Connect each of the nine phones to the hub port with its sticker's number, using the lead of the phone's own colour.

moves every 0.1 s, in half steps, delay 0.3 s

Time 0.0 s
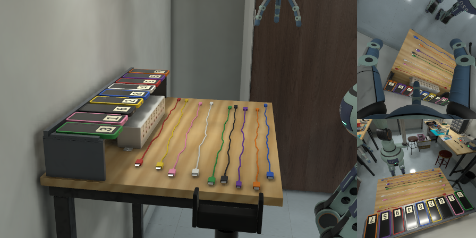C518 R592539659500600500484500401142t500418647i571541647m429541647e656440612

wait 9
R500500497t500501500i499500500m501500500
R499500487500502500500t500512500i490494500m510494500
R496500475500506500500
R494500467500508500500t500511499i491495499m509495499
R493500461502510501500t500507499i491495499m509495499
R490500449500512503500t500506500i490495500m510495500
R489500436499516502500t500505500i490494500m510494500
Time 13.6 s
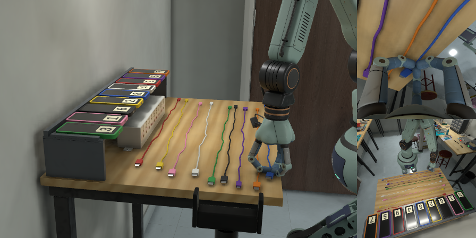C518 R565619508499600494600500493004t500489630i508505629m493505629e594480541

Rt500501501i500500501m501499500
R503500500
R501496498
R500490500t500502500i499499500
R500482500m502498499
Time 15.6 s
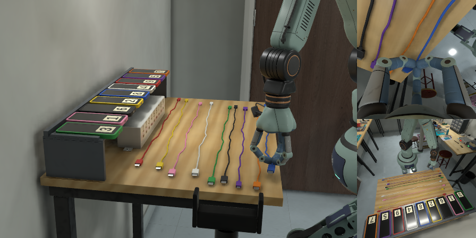C518 R565612508500600494600500493000t500491633i507504631m494504632e599476544

hold
R489492502
R475484504500502500500
R465480507499506502500
R458478514499512502500
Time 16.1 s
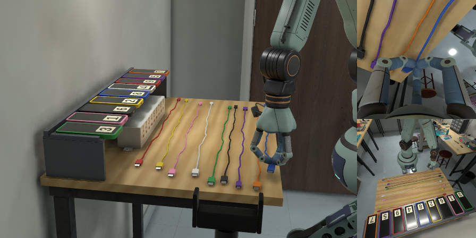C518 R565612508500600494600500493000t500491633i507504631m494504632e599476544

R447474526499518502500
R438472539498522503500
R434474556499526504500
R433476570499528504500
R435482581498532503500t500509494i490494493m509494492
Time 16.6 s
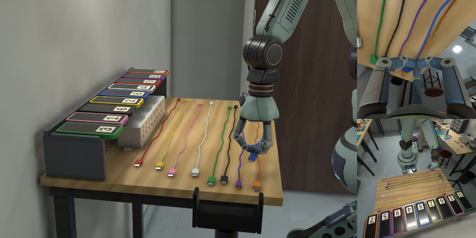C518 R553605512498600493598501482000t500491633i507504631m494504632e599475547

R442488586498534506500t500510493i488493491m511492490
R445490588498534506500t500509494i490494493m509494492
R448490591499536504500t500510492i488493490m512492490
R453494594499534504500t500512491i486492488m514491488
R460498599498534506500t500514490i484491486m515490486
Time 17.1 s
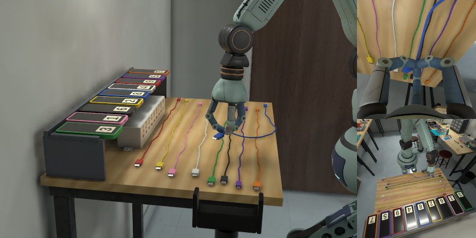C518 R535600533492599492589504454000t500492633i507504631m494504632e598475555

R468500597498534506500t500512491i486492488m514491487
R476502600499534504500t500514489i484490486m516490485
R480506601499534504500t500513490i484491487m515490486
R484508606499532504500t500514489i483490486m516490485
R487510606499530504500t500515487i482489483m518489482
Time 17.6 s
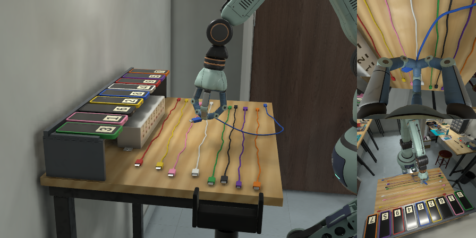C518 R524599560486599493568505427000t500492633i507504632m495504632e595477563

R488510604499528504500t500514489i483490485m516490485
R488510604500522503500t500516487i481489483m518489482
R486508603500514503500t500514489i483490485m516490485
R483512601t500516487i481489483m518489482
R480514591t500513490i485491487m514491487
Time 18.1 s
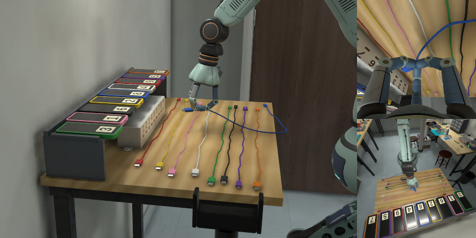C518 R519602589481598496545505411000t500492633i507504632m495504632e592480572

R473518574502502501500
R468520559t500510493i489493492m510493491
R468520539t500509493i490494492
R469518522
R472516512
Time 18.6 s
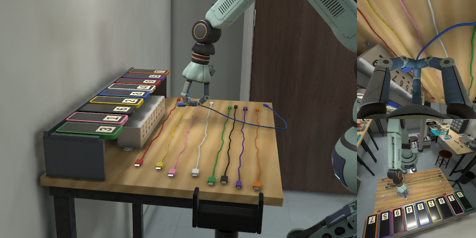C518 R513606614480598497540506408000t500492634i507504632m495504633e586487584

R479514505t500510493i489493491
R489508502500500500500m511493491
Rt500510492m511492490
Rt500511492i488493490
R500500500i487492490m512492489
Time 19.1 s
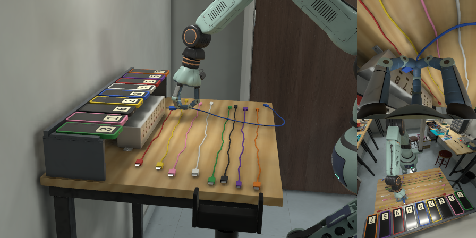C518 R506610618480598497540506408000t500492634i507504632m495504633e579495588

R498500499t500511491i487492489
R494502498494494498500
R490502497487490494500
R488504496484488491500
R486504495486488492500
R490502497491494496500
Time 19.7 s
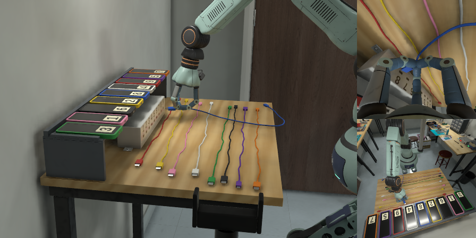C518 R505611618480598495542504409000t500492634i507504633m495504633e578496589

R493500500497498498500
R494500501
R494500501
R492500501
R493500500500502500500
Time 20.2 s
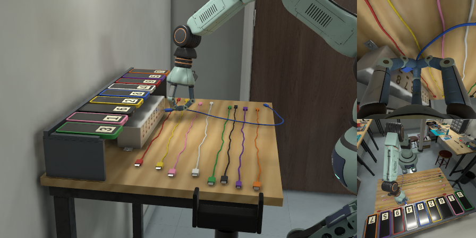C518 R502611617487598485548493413000t500492634i507504633m495504633e575502592

R495502497499510502500t500510493i489493491m510493491
R497502493500518503500t500510492m511492490
R498500489500522503500
R496500488500524503500t500512491i486492489m513491488
R494500488500524503500t500513490i484491487m515490486
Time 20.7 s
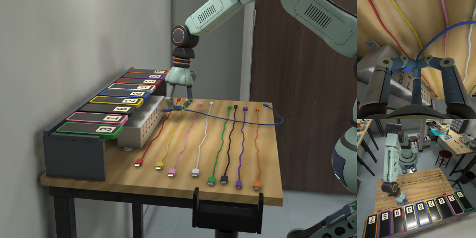C518 R501611617486598485545492411000t500492634i507504633m495504633e574503592

R493500490500522503500t500515488i483490484m517489484
R490500490500522503500t500516486i481489482m518488481
R490500490500522503500t500518485i479488480m520487479
R492500494499514502500
hold
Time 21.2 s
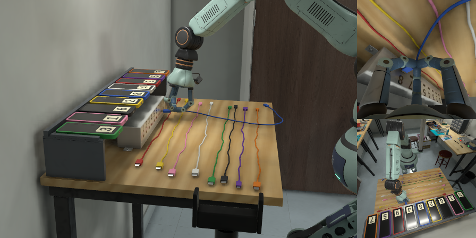C518 R501612615481598488526494404000t500492634i506504632m495504633e576500590

R493500500
Ri479487479
R492498501502500501500
R489498502
R486498502
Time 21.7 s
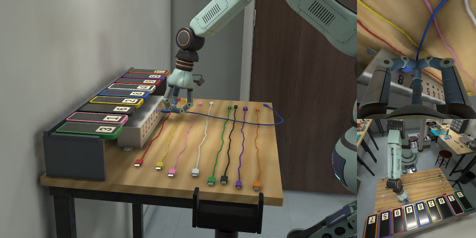C518 R501612613479597490515493401000t500493634i506504633m495505633e576499589

R483500503
R480500503
R483500503
R483496503
hold
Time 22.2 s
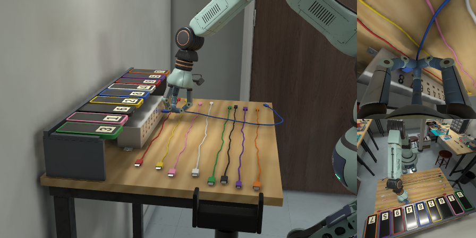C518 R500612613479597490515494401000t500493634i506505633m495505633e576499589

hold
R480496503
R477494505
R474494506
R472494505
Rm521486478
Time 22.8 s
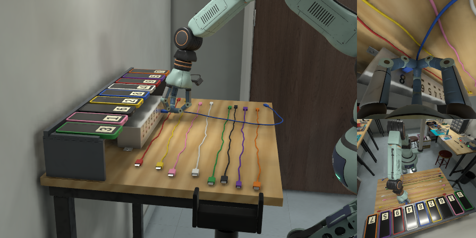C518 R499612614480597490515493401000t500493634i506505633m495505633e575500589

R472494505
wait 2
R468494507
R465492507
R461492507
R458492507i478486479m521485478
hold
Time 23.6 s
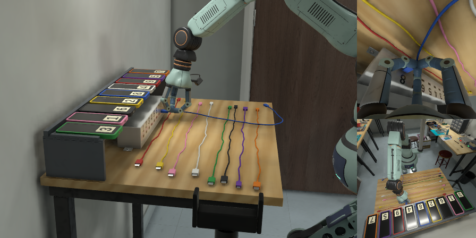C518 R499612614481598490515493401000t500494634i506505633m495506633e574501589

R458492507
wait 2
R474492506t500515486i480487481m519486480
R488492504t500506492i490492490m509492490
R494494501t500495497i502500497m496499497
R500494500t500491499i507502500m492502499
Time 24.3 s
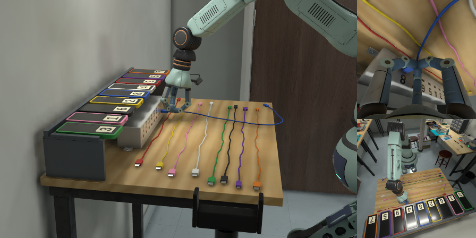C518 R499612614481598490515492401000t500494634i506505633m495506633e574501589

R502494501t500491499i508503501m490503500
R504492501t500492501i507503502
R506486502t500498500i503502501m497501501
R509478501
R512474501i499500500
